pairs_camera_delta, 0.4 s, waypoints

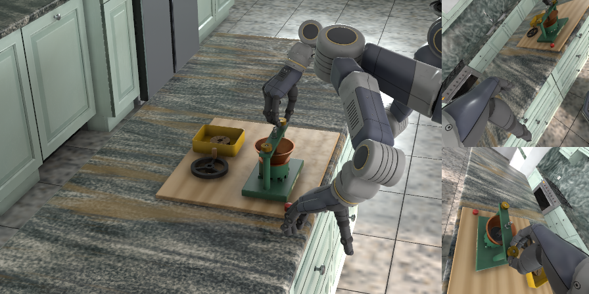R 163 -74 1874, 3 88 47, -80 31 -52, 20, tips 15 31 124, 24 66 125, 6 65 125, -10 40 61, -21 40 55. L 191 169 1326, 3 88 47, 73 30 -61, 96, tips 15 12 123, 21 -105 124, 4 -106 125, -13 -107 122, -28 -104 102. Base. Camera 1865, -3 -88 -47

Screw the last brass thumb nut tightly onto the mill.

R: position x=+1 y=+1 z=-2 rotation rx=+1.2 ry=+45.2 rz=+24.1 grip=-15 thumb thumb_x=+2 thumb_y=+9 thumb_z=-2 index index_x=-1 index_y=-5 index_z=-1 middle middle_x=+0 middle_y=-6 middle_z=-2 ring ring_x=+0 ring_y=+1 ring_z=-4 little little_x=+0 little_y=+1 little_z=-3 | L: position x=+1 y=+0 z=+0 rotation rx=+0.1 ry=+0.0 rz=+0.1 thumb thumb_x=+0 thumb_y=+0 thumb_z=+0 index index_x=+0 index_y=+0 index_z=+0 | base forward=+0 left=+0 turn_left=+0.0
